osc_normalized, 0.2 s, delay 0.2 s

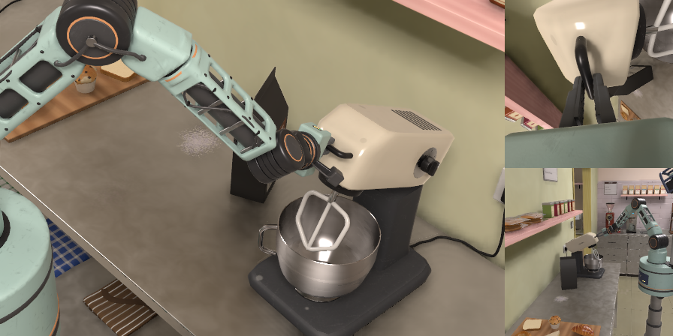R 361 -612 444, 85 -31 -42, -36 23 -90, 12. Camera -878 -709 1360, 76 15 -63, 25 -97 7

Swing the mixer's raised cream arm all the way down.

[-0.070, 0.051, -0.217, -0.045, -0.074, 0.001, 1.00]
